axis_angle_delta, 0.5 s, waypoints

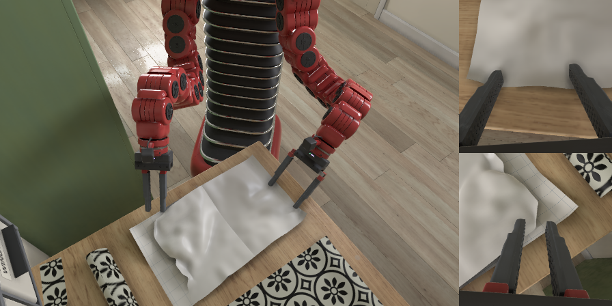R 734 -90 871, 63 9 -77, 15 -99 1, 24. L 606 220 815, 60 -45 -66, -60 -80 0, 80. Camera 1039 149 1595, -56 -11 -82, -19 98 0

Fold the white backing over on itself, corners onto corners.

right position: 2.6 0.3 -2.8; rotation: -0.62 -0.63 0.47 0.4
left position: 0.0 0.0 -1.0; rotation: 0.56 0.83 -0.04 1.5; gripper: 8.0
